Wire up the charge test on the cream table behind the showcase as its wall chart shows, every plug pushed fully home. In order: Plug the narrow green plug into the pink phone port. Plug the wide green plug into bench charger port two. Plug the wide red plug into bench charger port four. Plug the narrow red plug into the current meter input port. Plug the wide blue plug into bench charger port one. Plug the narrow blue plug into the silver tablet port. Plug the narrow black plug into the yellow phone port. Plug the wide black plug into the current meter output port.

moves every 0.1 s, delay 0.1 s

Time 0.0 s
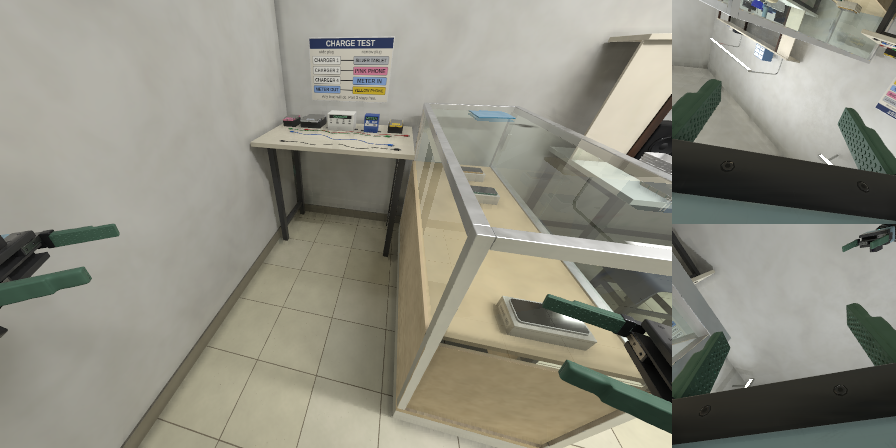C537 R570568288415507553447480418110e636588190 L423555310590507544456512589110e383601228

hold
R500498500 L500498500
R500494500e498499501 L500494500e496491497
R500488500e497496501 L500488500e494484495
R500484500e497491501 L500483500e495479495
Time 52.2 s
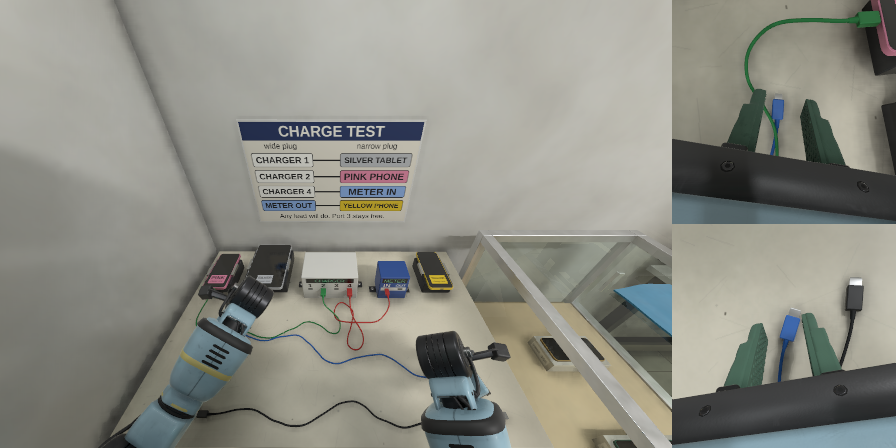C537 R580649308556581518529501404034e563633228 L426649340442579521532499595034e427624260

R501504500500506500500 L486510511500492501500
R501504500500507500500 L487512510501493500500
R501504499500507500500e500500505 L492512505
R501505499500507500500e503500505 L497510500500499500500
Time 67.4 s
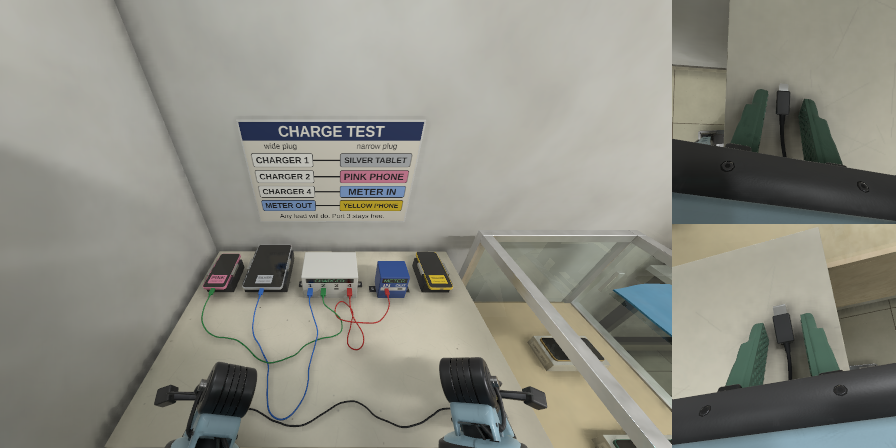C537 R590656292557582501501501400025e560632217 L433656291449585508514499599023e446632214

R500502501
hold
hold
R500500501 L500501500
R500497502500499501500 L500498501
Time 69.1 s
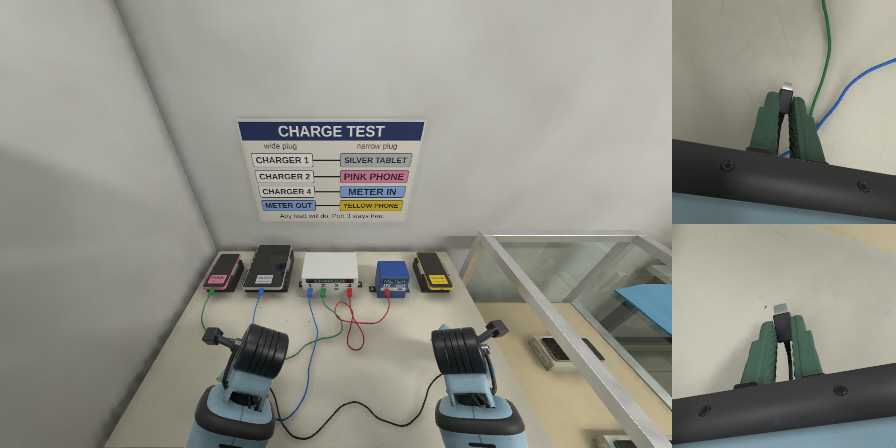C537 R579645319544582536562501422015e566633229 L450644312455586526549499587011e448632232

R489491525500482501500 L522491527500510500500
R489492526500481500500 L523491527500510499500
R489494526500481500500 L523492527500510499500
R488496525500482500500e515497516 L523494527500509500500e506493524
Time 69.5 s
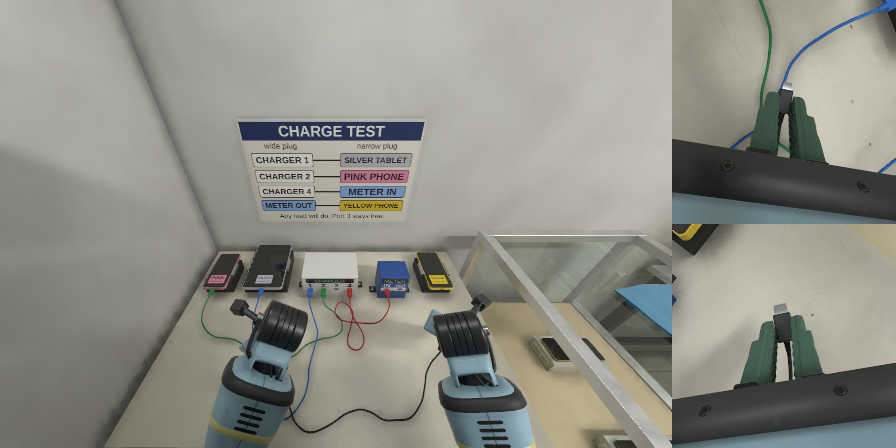C537 R574641330532582547582501442015e570632236 L460640324460586533562499579011e452630243

R488498525501482500500 L523496527500508500500e506492523
R489499525500481501500 L522498527501507500500e504491524
R488500525500481501500 L523499527501507499500e505491523
R488500525500481500500 L523500527500507499500
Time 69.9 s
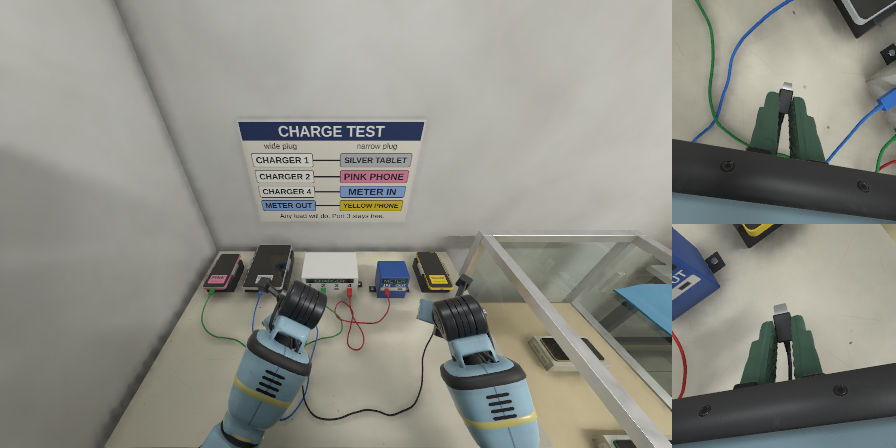C537 R569640341518582555595501468015e576630244 L470639336464585538571499571011e455627254

R488500524500482500500 L523500526500507500500
R489499523501483500500 L522499525500506500500e506487522
R491500519501485500500 L519500521500505499500e503489519
R494500513500489500500 L512500515500504499500
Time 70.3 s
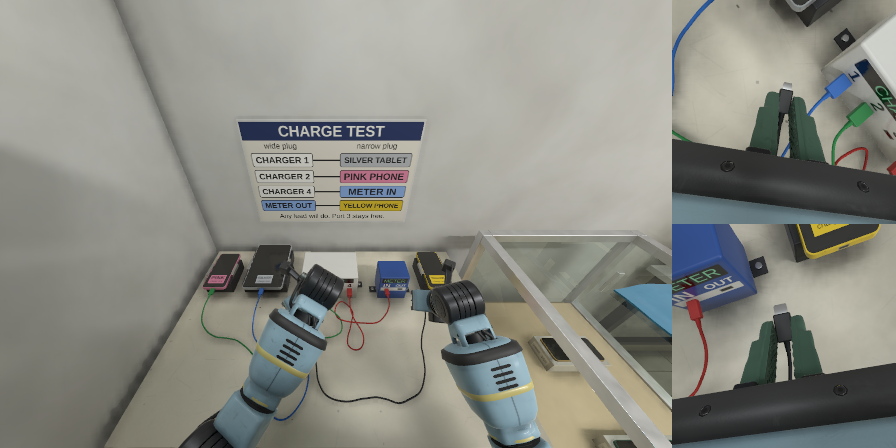C537 R563640352503581558600500494015e581628252 L480639348467585541577499564011e459622264

R496501507500494501500 L507501508
L503499503
R500499500500500500500
hold
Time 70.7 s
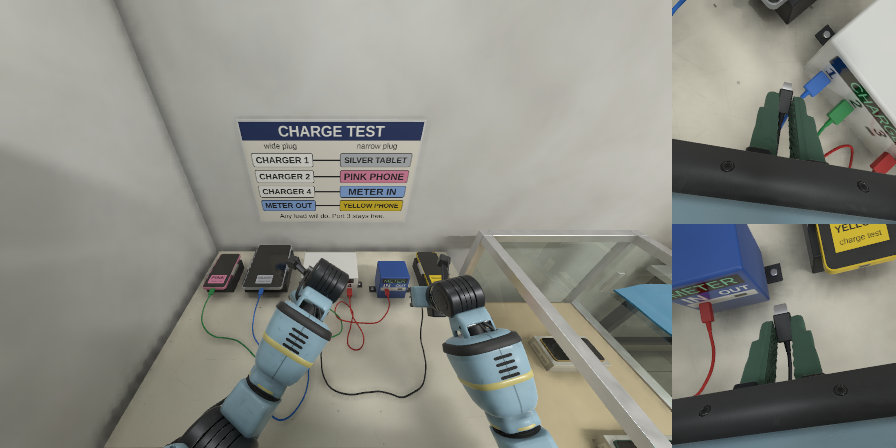C537 R562640354498581558600501502015e582627254 L483639351469586541579498562011e460619268

hold
R494502501
R487504503
R482506505
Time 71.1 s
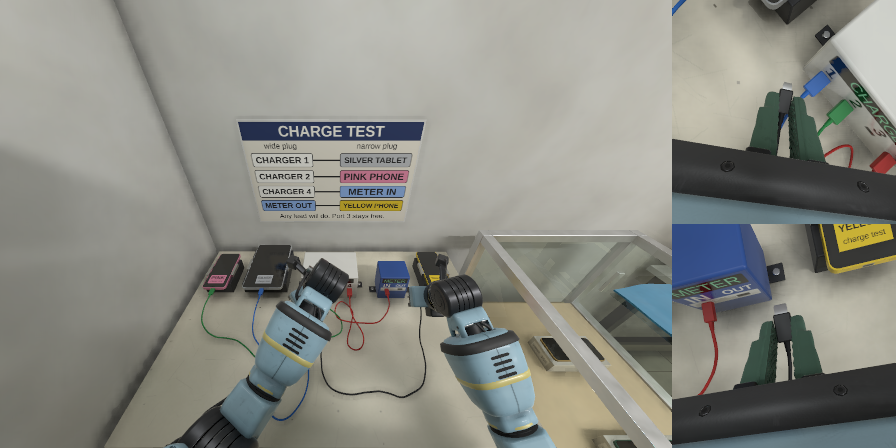C537 R560641355498581558600501502015e582627255 L483639351469586541579498562011e460619268

R480508506
R483508506
R488507505
R494505505
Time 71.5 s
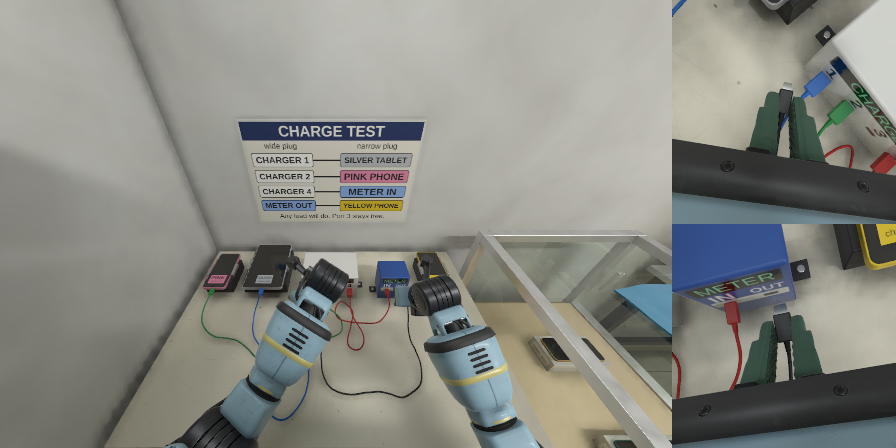C537 R552644357499581558600501502015e577627257 L483639351469586541579498562011e460619268

R497503506
R499501506
R500500506
R501500506
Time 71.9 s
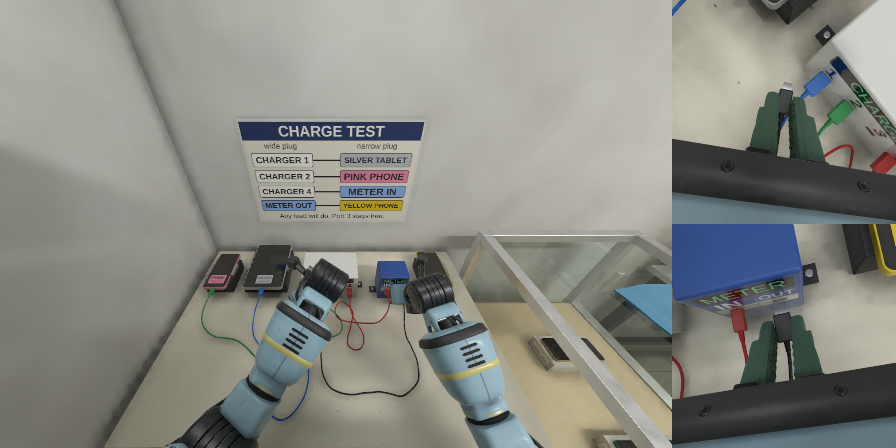C537 R551645359498581558600501502015e575626258 L483639351469586541579498562011e460619268

R501500506
R500500508
R500500510
R500500511
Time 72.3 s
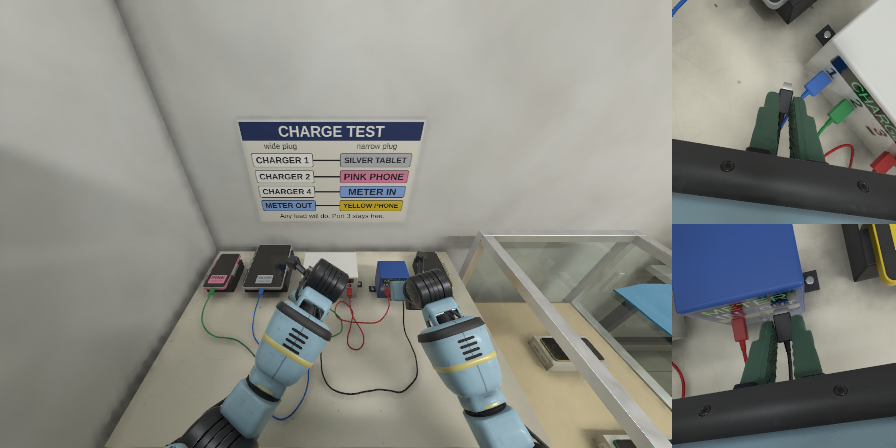C537 R551645362498582557600501502015e575625261 L483639351469586541579498562011e460619268

R500500511
hold
R500501507
R500501503
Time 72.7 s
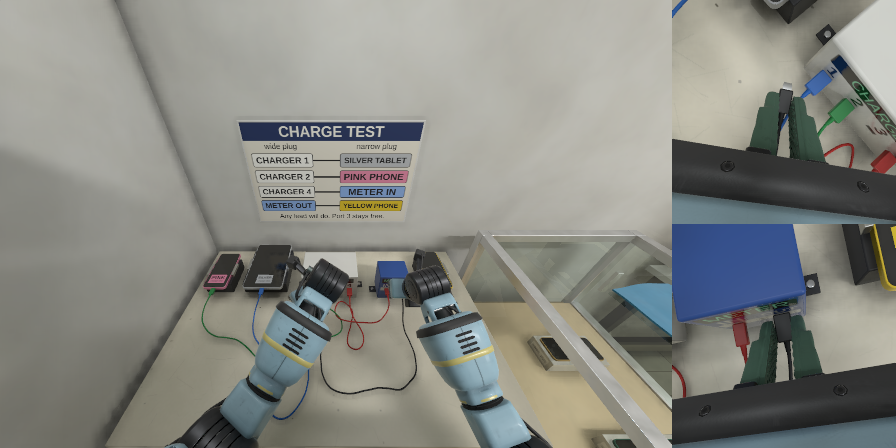C537 R551645363498582557600501502015e574624263 L483639351469586542579498562011e460619268

R500501498
R500500498
R500500498
hold
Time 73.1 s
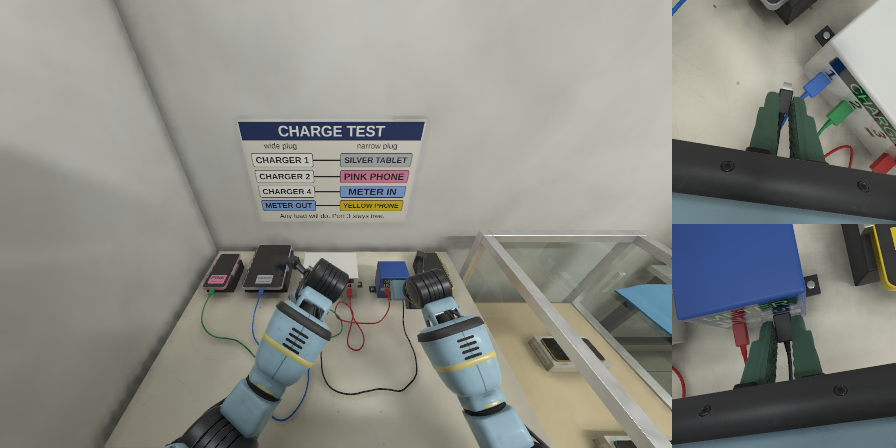C537 R551645362498581558600501502015e575625261 L483639351469586541579498562011e460619267

hold
R500500498499500500514
hold
R500500499
hold
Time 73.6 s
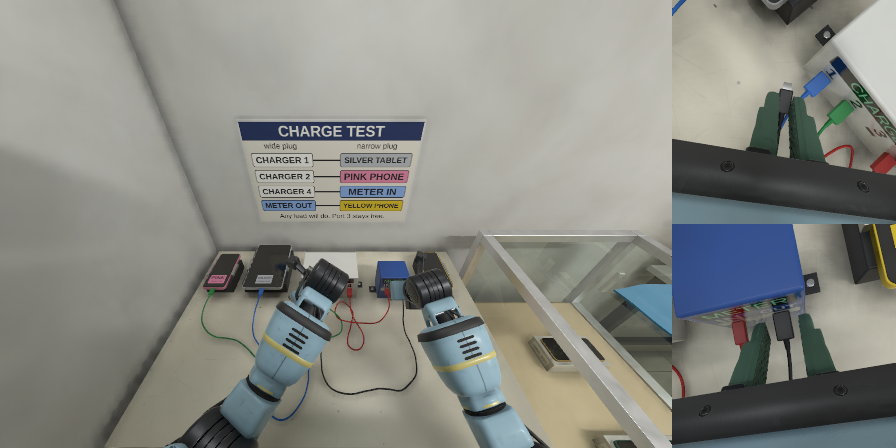C537 R551645362498582558600501502029e575625261 L483639351469586541579498562011e460619268

R500500500
R500496497
R500492492
R499489481500499500500
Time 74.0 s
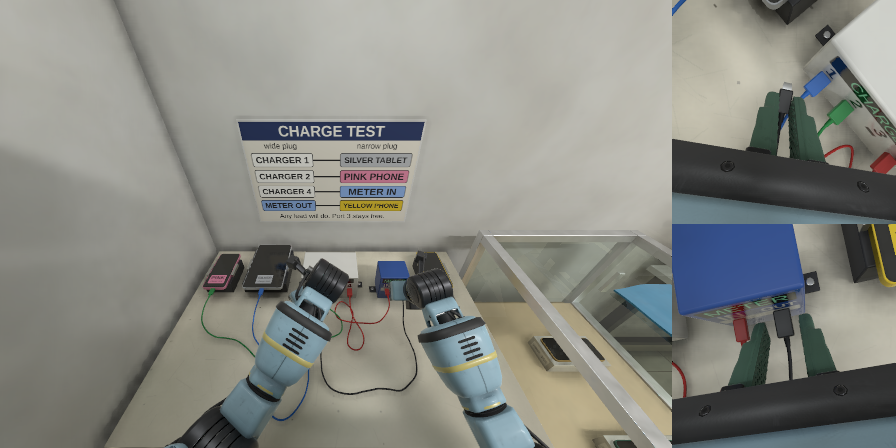C537 R551644361498581558600501502029e575625260 L483639351469586541579498562011e460619267

R498488469500497500500
R496492458500496500500
R495496451500495500500
R495498447501495500500
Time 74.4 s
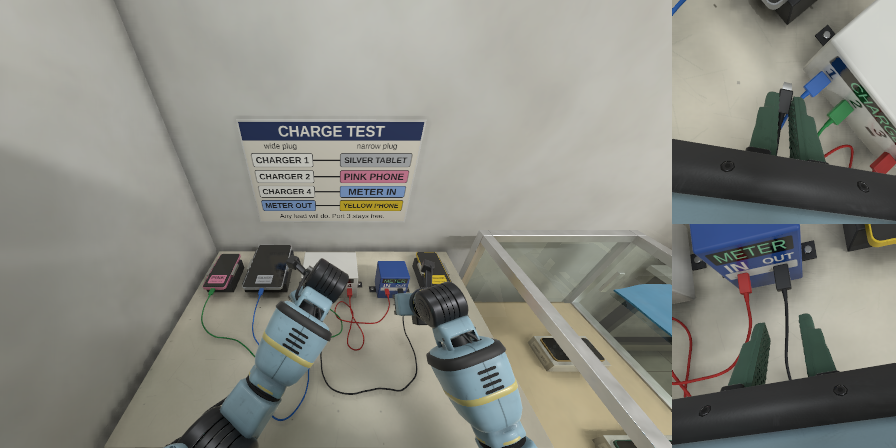C537 R550639346496581558600501506029e577628252 L483639351469586541579498562011e460619268

R495498447501495500500
R495499448500495500500
R495499452500495500500
R496500464500496500500
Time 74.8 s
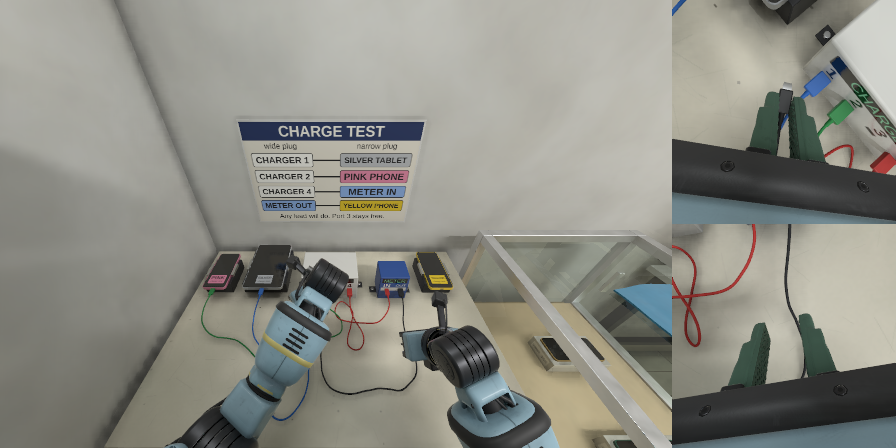C537 R549638323491581559599501514029e582631232 L483639351469586541579498562011e460619268

R497500477
R498500490
hold
hold
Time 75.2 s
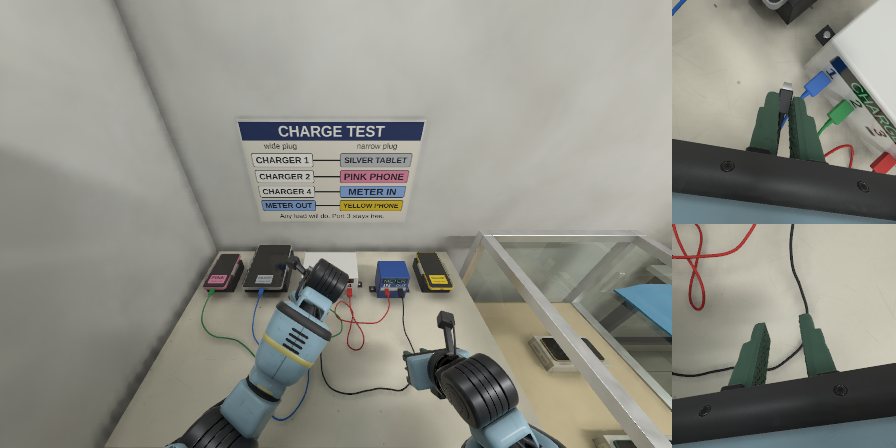C537 R548638314490580559599501516029e585631222 L483639351469586541579498562011e460619268

hold
Le491499505
hold
R500500500
L500500500
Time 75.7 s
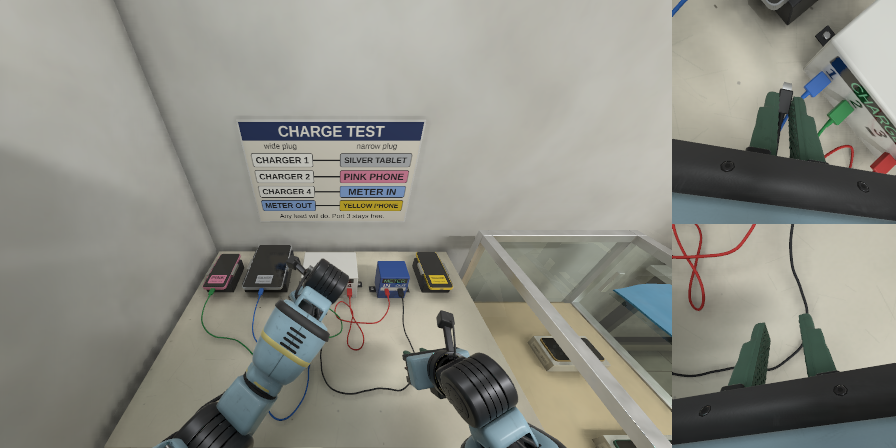C537 R548638315490580558599501516029e585631222 L483639351469586542579498562011e458619269

hold
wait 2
B500500497
B500500489
B500499477
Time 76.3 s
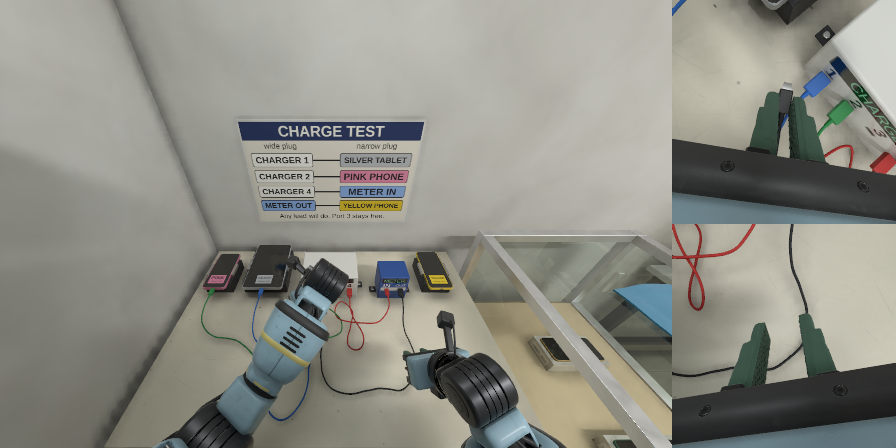C537 R548638315490581558599501516029e585631222 L483639351469586541579498562011e458619269

B501498463
B501498452
B501497442
B501497435
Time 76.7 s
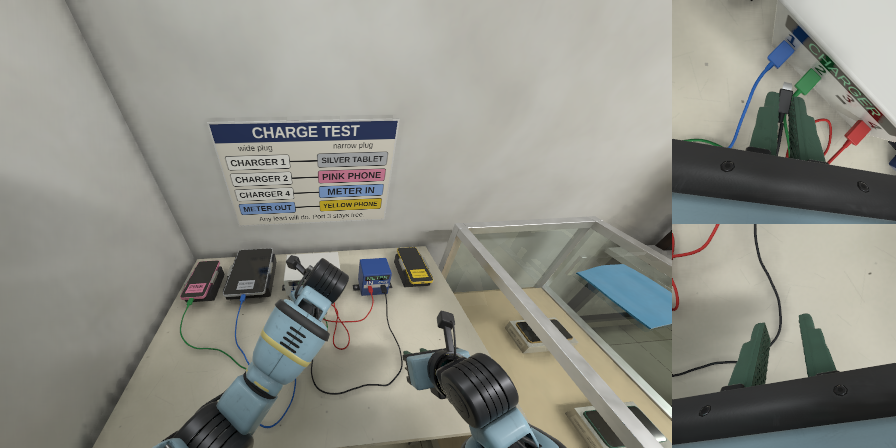C537 R548638314490581558599501516029e585631222 L482639351469586541579499562011e458619269

B500497430
B500497426
B501497425
B501497428
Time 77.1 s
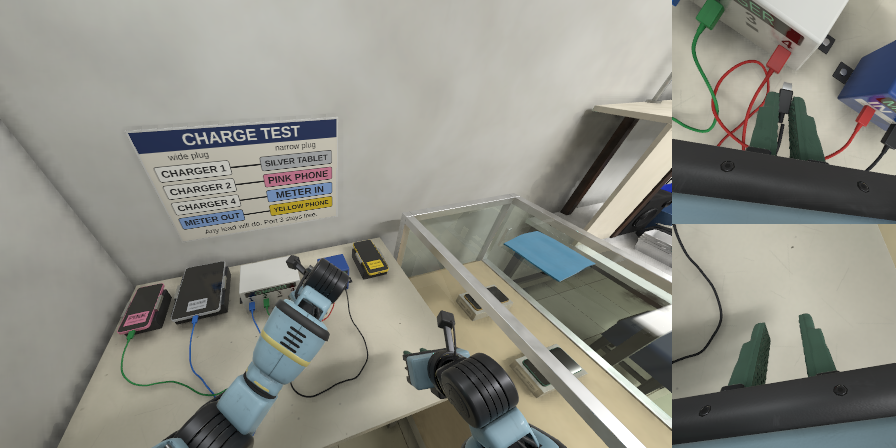C537 R548638314490581558599501516029e585631222 L483639351469586541579499562011e458619269

B501497433
B501497440
B501498448
B500498457
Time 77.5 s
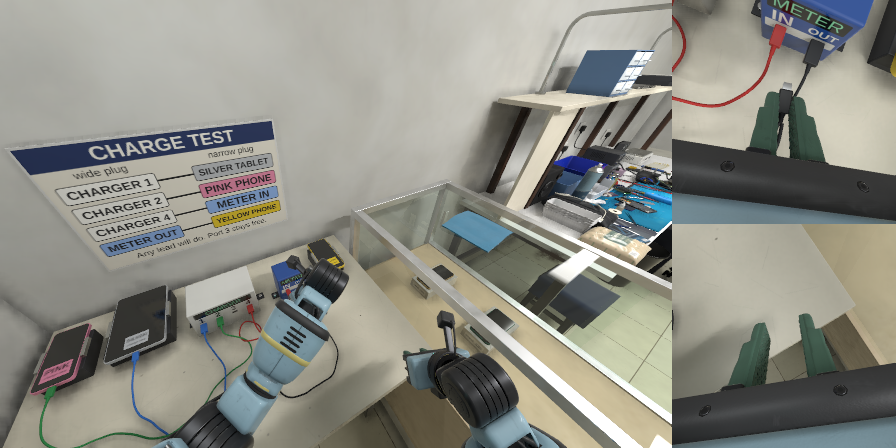C537 R548638315490580558599501516029e585631222 L482639351469586541579499562011e458619269

B500499470
B500499483
hold
hold
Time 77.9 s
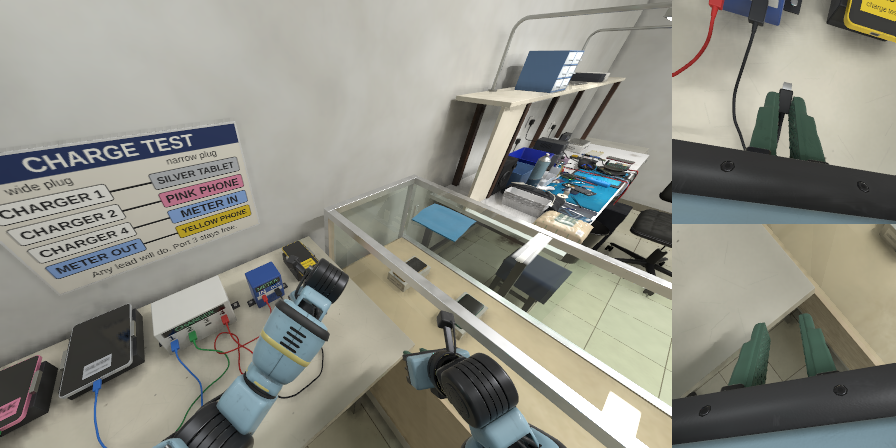C537 R548638315490580558599501516029e585631222 L482639351469586541579499562011e458619269

hold
hold
hold
L501500508
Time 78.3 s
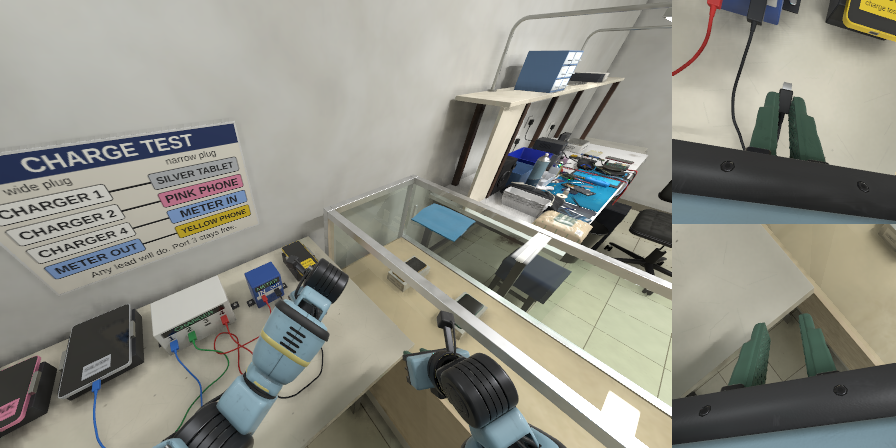C537 R548638315490581558599501516029e585631222 L483639351469586541579498562011e458619269

L501501518500501500500
L502502530
L502502538500502500500
L502501533
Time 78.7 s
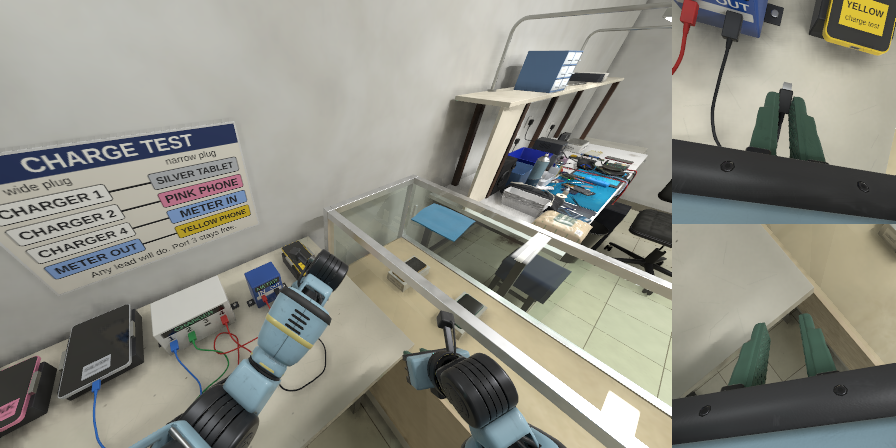C537 R548638315490581558599501516029e585631222 L483640360469586541579499561011e459615274

L501500523
L502500511501501500500
hold
L500500500
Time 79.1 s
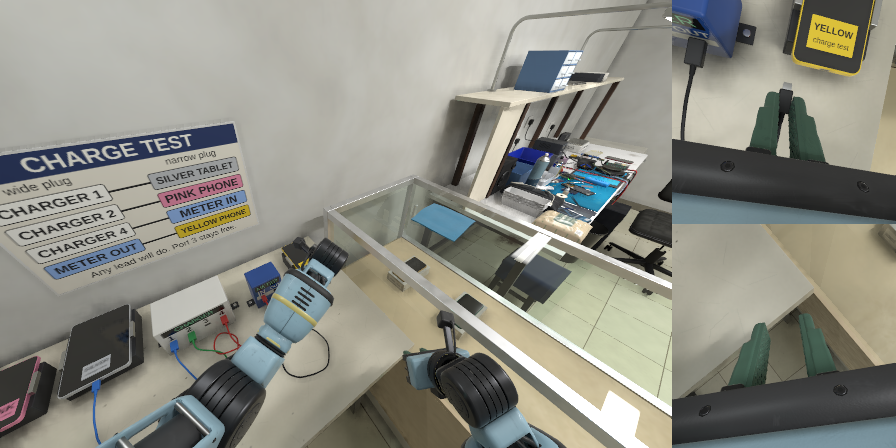C537 R548638315490581558599501516029e585631222 L484640369470585542580499560011e461609281

hold
hold
hold
L504501505
L508503510
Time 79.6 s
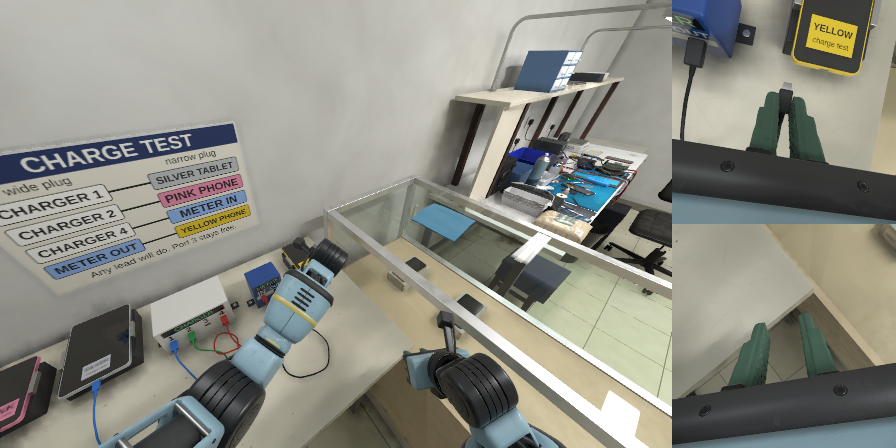C537 R548638315490581558599501516029e585631222 L484640369470585542580499560011e461609281

L510506513
L511508514
L509508513500500499500
L505506510
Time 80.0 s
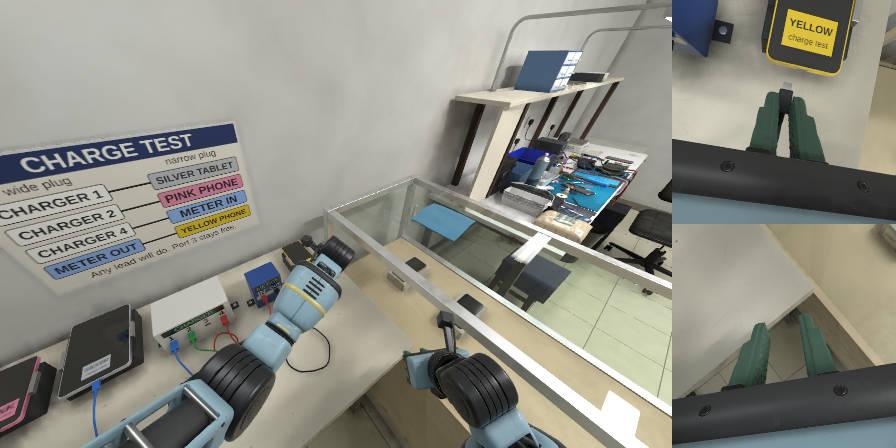C537 R548638314490581558599501516029e585631222 L488643375469585542580499560011e465603285

L502505507
L499503506
L497501505
L496500505
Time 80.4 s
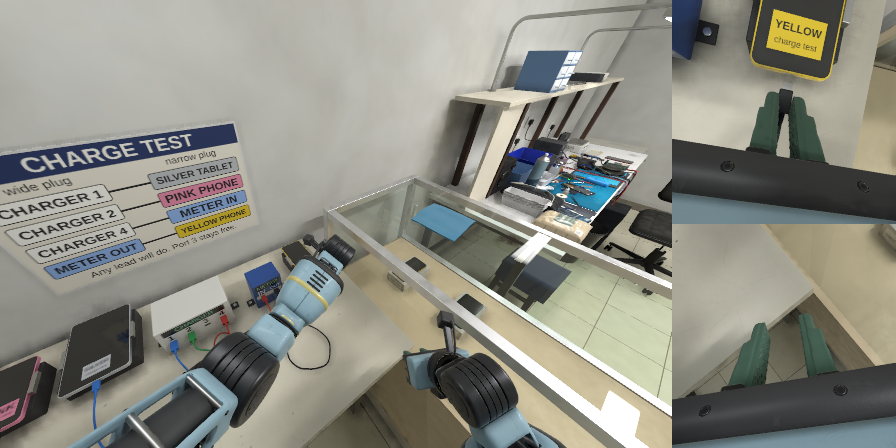C537 R548638315490581558599501516029e585631222 L488645378470586542580498560011e467599288

L496500505
L496500505
L496500506
L495500507
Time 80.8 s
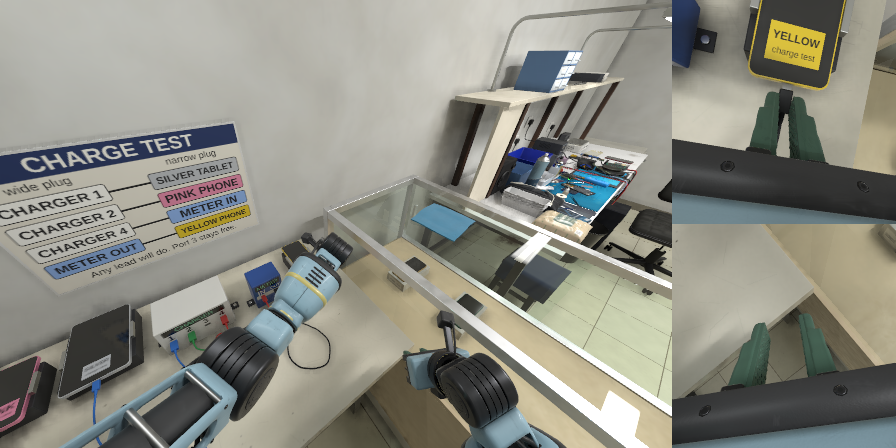C537 R548638315490580558599501516029e585631222 L487645380470586542580499560011e467598289

L494500508
L493500509
hold
L496500505
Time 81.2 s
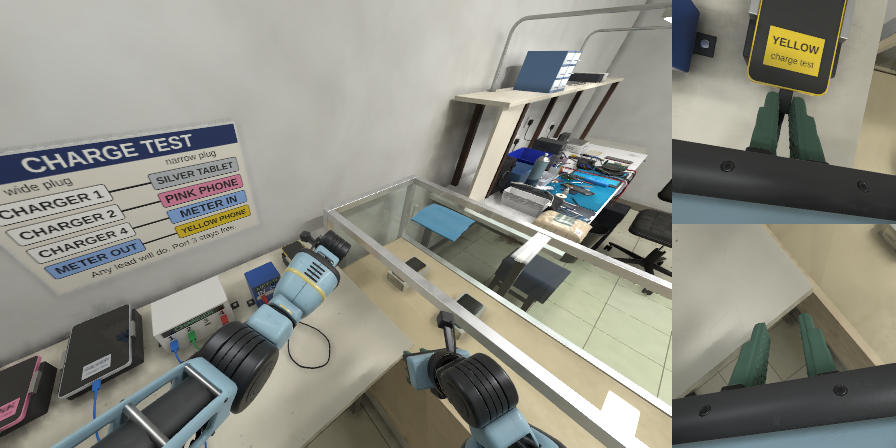C537 R548638315490580559599501516029e584631223 L486645382471586541580499560011e466596291

L499500502
L501500498
L502500497
hold
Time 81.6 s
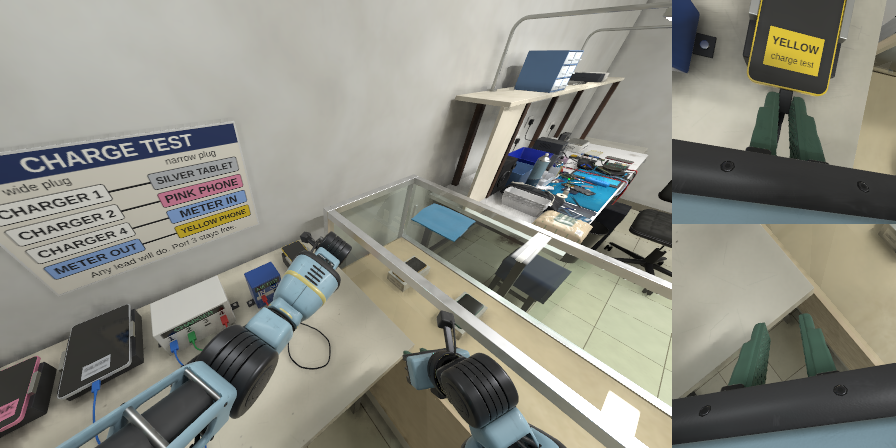C537 R548638314490581558599501516029e585631222 L486645381470585543580498560011e467597289

hold
L501500498499500500517
hold
hold
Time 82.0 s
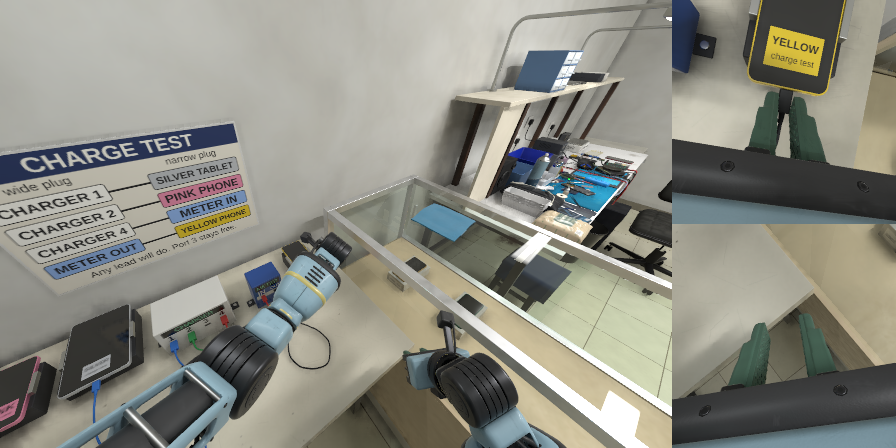C537 R548638315490581558599501516029e585631222 L486645381470585542580499559020e466597289

hold
R500500500500500500540 L501500499
R500500500500500500540 L502496498
R500500500500500500540 L503492495500501500500
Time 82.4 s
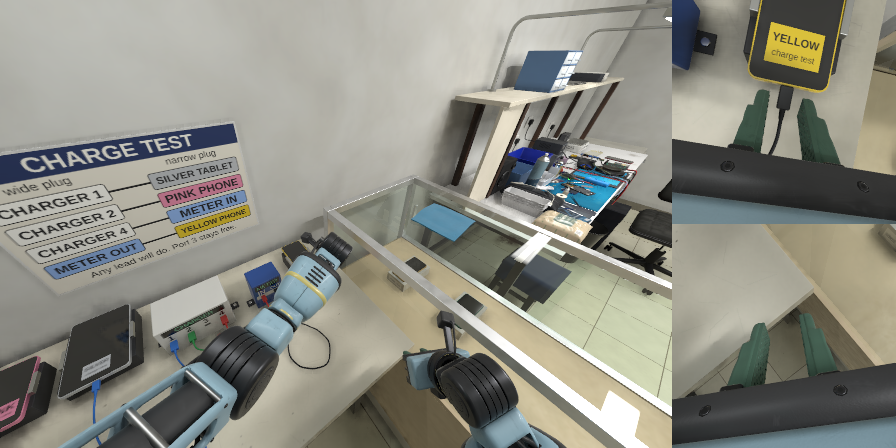C537 R548638314490581558599501516037e585631222 L487644380470586542580499560028e467597289

R500500500500500500536 L505487489501504500500
L505484484501507501540
L504484480502511501540
L504487478503515501540e481526481
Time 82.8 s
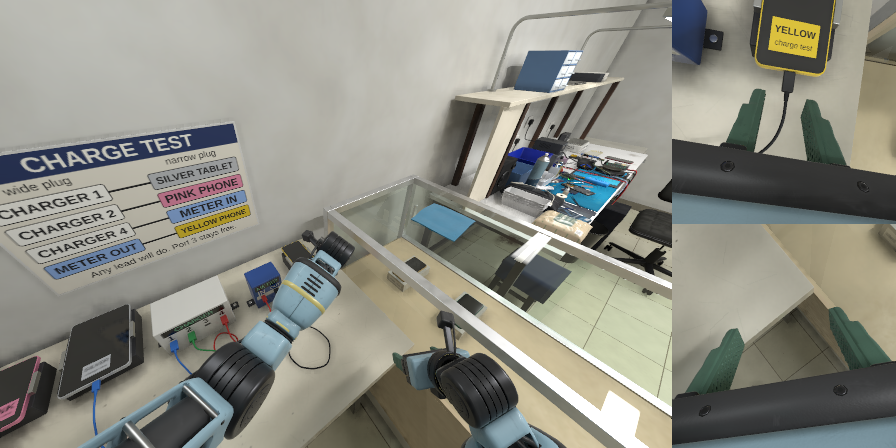C537 R548638314490581558599501516080e585631222 L489638375473585546585498553042e465603285

L503489476503516501530
L503488475502517501500
L503488475502517501500
L503488476503517501500
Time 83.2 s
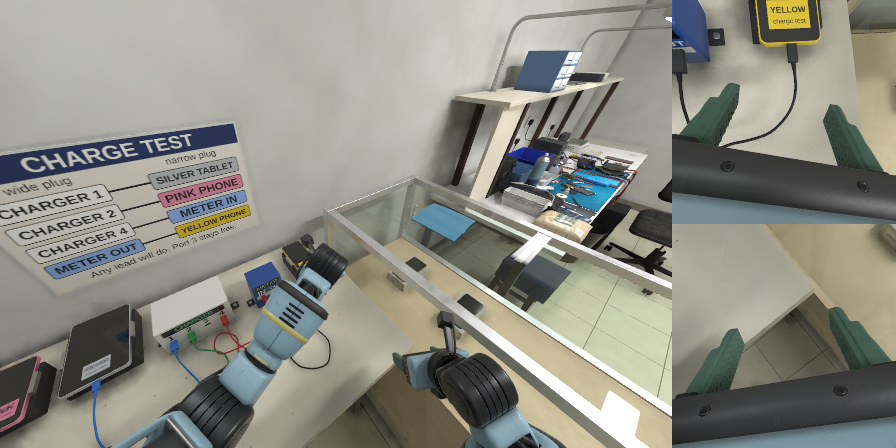C537 R548638315490581558599501516080e585631222 L491633364485582555595498530080e457614277

L503488477503517501500
L503489479502515501500
L502492484501512501500
L501496489501508501500
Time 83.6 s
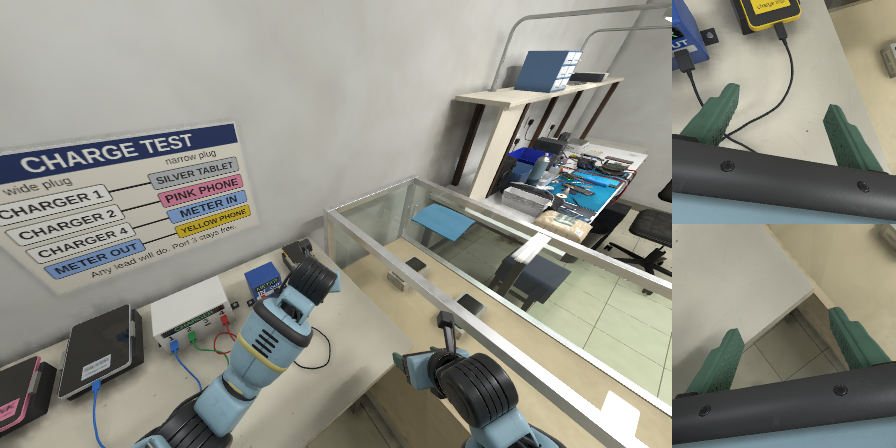C537 R548638315490581558599501516080e585631222 L492627354498580560600498506080e449620270

L501498495
hold
hold
L500500500
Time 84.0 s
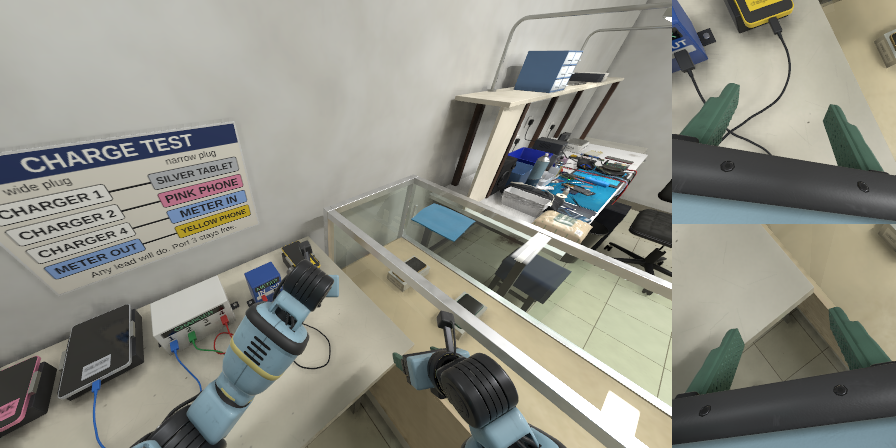C537 R548638315490581558599501516080e585631222 L492627352500579561600499501080e447621268

hold
hold
hold
hold
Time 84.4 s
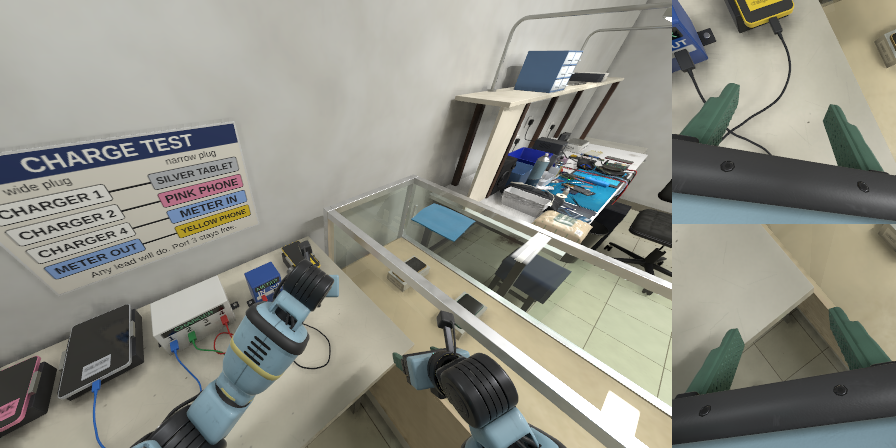C537 R548638315490581558599501516080e585631222 L492627352500579561600499501080e447621268

hold
hold
hold
hold
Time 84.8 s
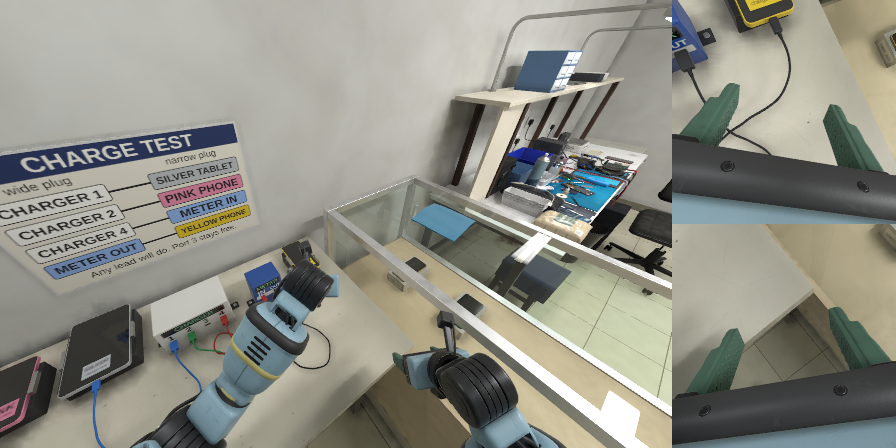C537 R548638315490581558599501516080e585631222 L492627352500579561600499501080e447621268

done
